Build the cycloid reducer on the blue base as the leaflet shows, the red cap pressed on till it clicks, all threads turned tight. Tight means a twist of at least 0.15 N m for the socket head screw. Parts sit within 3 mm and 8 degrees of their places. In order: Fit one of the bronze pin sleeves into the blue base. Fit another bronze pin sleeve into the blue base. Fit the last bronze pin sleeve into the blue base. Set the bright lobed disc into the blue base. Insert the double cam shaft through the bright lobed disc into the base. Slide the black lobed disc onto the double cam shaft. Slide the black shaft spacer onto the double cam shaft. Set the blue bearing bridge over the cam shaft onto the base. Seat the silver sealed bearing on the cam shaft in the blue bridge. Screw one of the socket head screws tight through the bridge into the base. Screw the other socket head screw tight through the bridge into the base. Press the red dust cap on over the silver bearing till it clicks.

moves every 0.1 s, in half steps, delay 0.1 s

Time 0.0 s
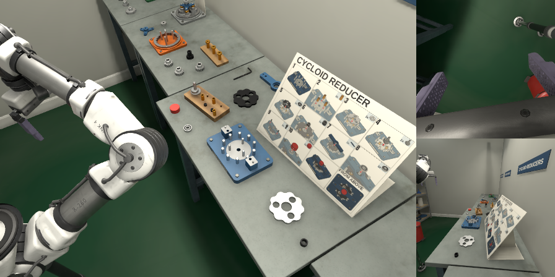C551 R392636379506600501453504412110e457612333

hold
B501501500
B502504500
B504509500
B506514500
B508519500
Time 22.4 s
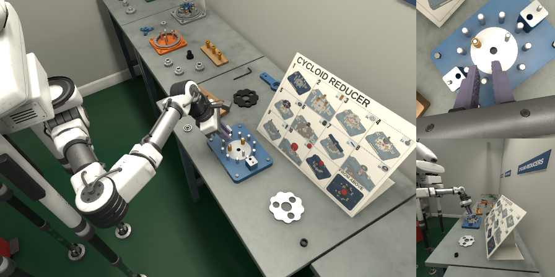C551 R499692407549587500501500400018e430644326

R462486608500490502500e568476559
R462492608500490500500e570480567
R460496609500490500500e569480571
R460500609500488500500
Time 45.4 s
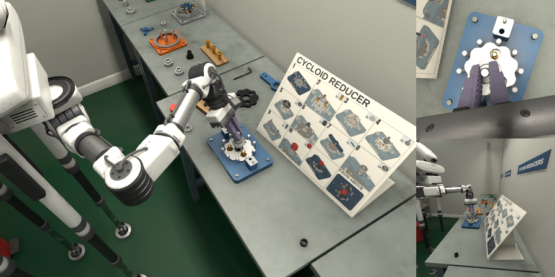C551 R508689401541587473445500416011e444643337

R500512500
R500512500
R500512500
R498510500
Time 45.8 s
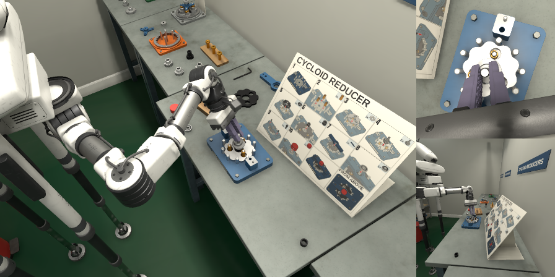C551 R509692401541587473446500416011e444644337

R498510500
R500510500
R500512500
R500512500
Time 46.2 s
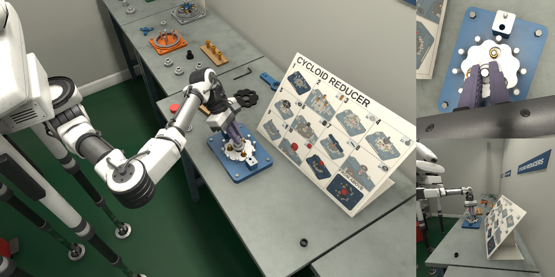C551 R508694401541587473446500416011e444646336

R500512500
R500510500
hold
hold
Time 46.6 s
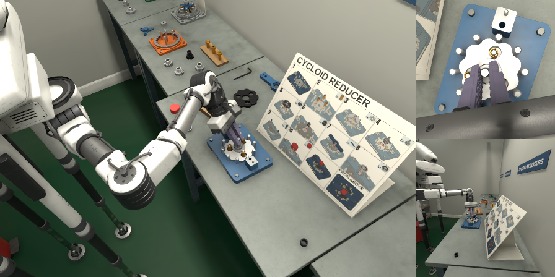C551 R509697401541587473446500416011e444647336

hold
R500500500500500500510
R500500500500500500505
hold
hold
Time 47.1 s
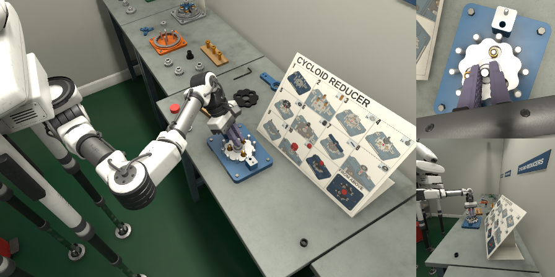C551 R509697401541587473446500416019e444647336

R500488500
R500468500
R501446506502504502500
R502428518503508505500e516454525
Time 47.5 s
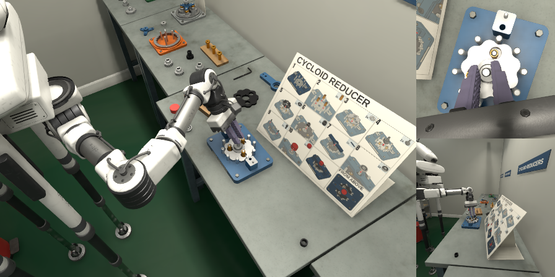C551 R509693401541587473445500416016e444646337

R508436545506516509500e531432549
R513466579509526512500e553444575
R518498601514532515540e566462596
R519514608516534515540e562476599
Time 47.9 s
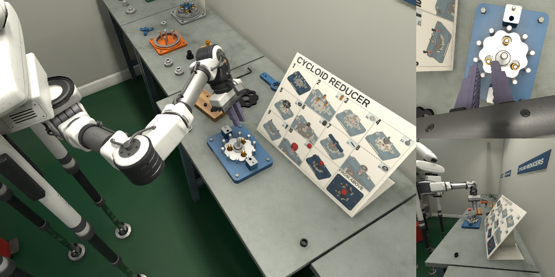C551 R510683412531591473434500425016e450636345

R517518607515534513540e558496598
R517520607517534513540e553516593
R519522606517534513540e548528592
R518524604519536510540e542530589
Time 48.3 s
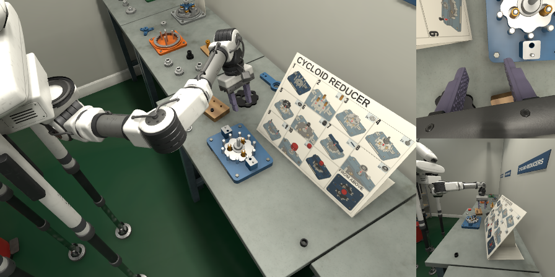C551 R514687434515596478418500443056e462634365

R516526605519534510540e532532581
R518532603520534508532e527534578
R516542595520534508500e521538569
R515554587520534506500e517546558
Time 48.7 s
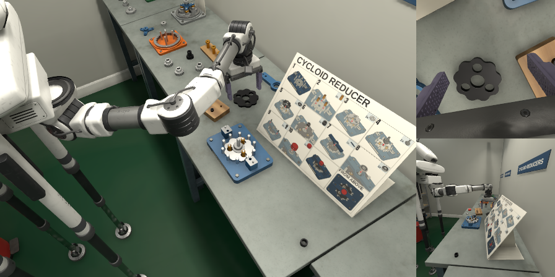C551 R518692455504599488406499465110e469641383

R512558565517528504500e510546537
R508552537515520501500e504536509
R503536514510514500500e501522494
R501516504
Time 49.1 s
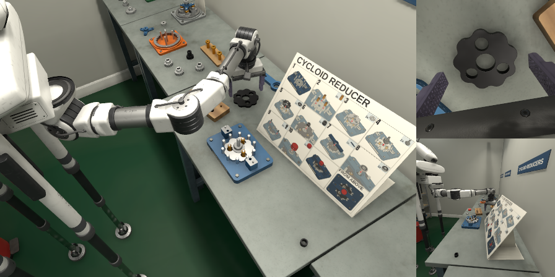C551 R520703466500600499402500482110e472649392

hold
hold
hold
R502518498
R502534500
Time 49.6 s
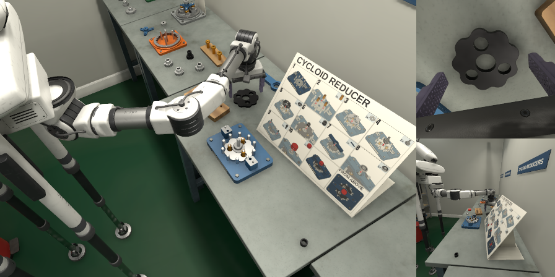C551 R520704467500600500401500484110e471650391

R500542500498502500500
R500532500
R500518500500500500500
R500506500
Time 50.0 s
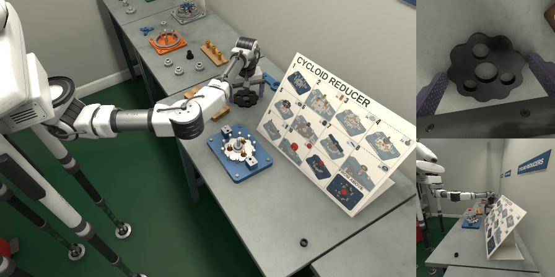C551 R520712466500600499401500485110e472654391

hold
R500500500500500500480
hold
hold
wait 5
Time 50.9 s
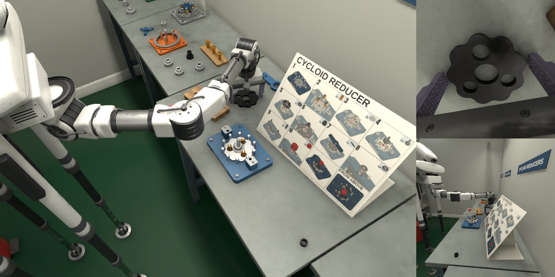C551 R520712466500600500401500484110e472655391

hold
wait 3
R500478500
R500454498500498500500
R498418490500496500500e496454493
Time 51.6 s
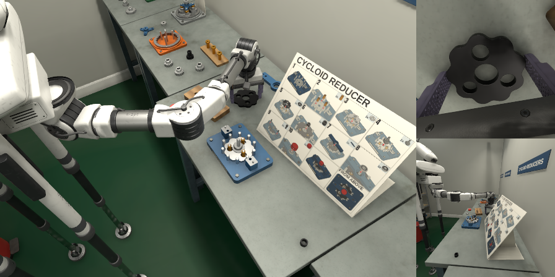C551 R520712466500600500401500484100e472654391

R496396480500494500500e496446489
R492388463500490500500e489444470
R488398445500488500500e486450456
R487420421500486500500e479462431
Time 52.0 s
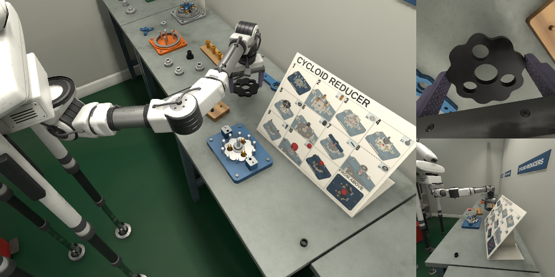C551 R520696464500600500402500481100e471645388

R484438405500484500500e474474418
R480464390500484502500e470488408
R479482386500482502500e462498402
R479494384500482500500e459502405
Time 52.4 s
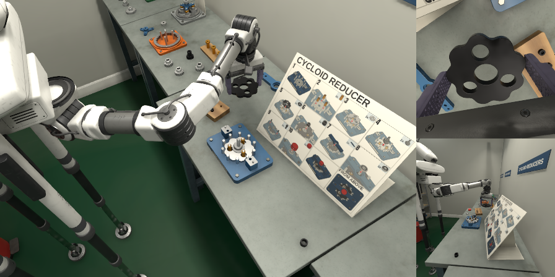C551 R516680445500600500405500469100e466639372

R479496384500484500500e451504404
R479500384498486500500e442484410
R479504384498488500500e439482417
R480512390498490500500e438496421
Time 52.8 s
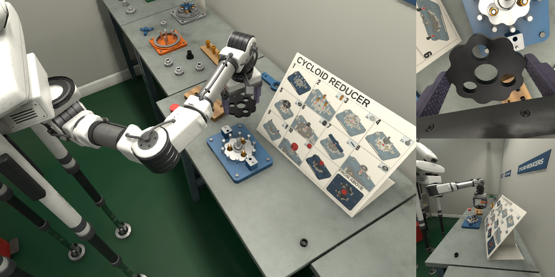C551 R512680421500600500409500459100e456639353

R483522401500494502500e447512434
R488536435500496502500
R493544469
R499548494
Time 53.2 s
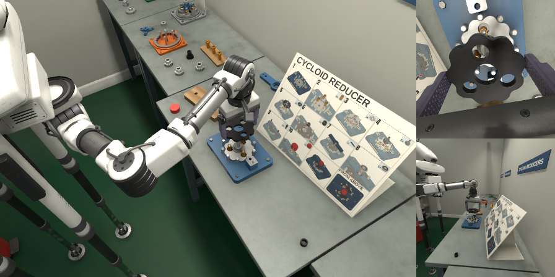C551 R508685401499600500411499454100e446640339

R500546498
R500542500
R500534500e497514495
R500520502e497506497
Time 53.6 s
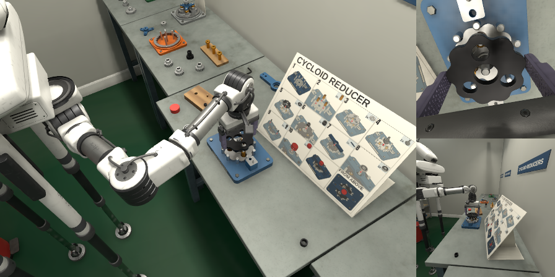C551 R508695401499600500411499454100e445646338

Re500500500
hold
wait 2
R498498500
R498502500
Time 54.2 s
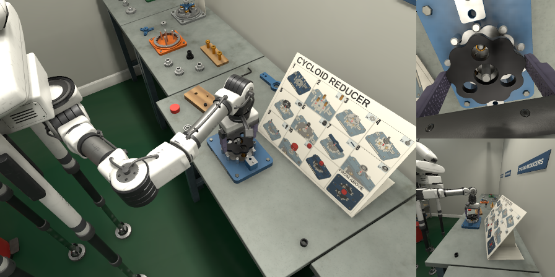C551 R508698401499600500411499454100e445647338

R498506502500498498500
R498508502
R498508502
R498510500
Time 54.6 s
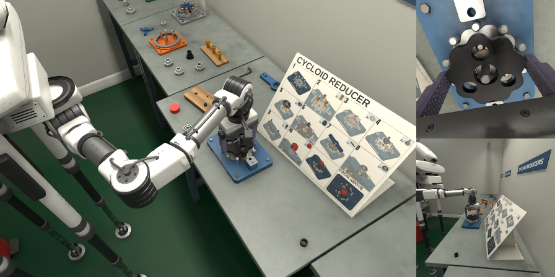C551 R508699401500600499412500453100e445647338

R500510500
R500510500
R500508500
R500510500
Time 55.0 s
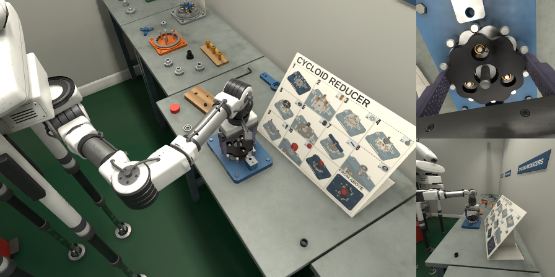C551 R508702401500600499412500453100e445649337

R500508500
R500506500
R498502500
hold
